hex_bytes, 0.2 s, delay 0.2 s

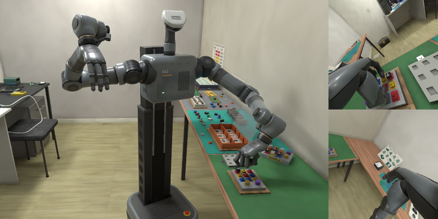R -230 210 856, 0 100 0, 47 0 -88, 96, tips 17 -13 122, 29 106 123, 6 107 125, -18 107 121. L 374 589 918, 2 100 -2, 95 -1 31, 11, tips 17 -27 108, 26 -66 109, 6 -44 74, -13 -40 66. Base. Camera 644, 1 34 94, 100 -2 0

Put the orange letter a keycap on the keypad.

80080080080080080000080080080080080080080080080080080080087E7EE73181A704648DB2800800800800800800800800800800800800800800800
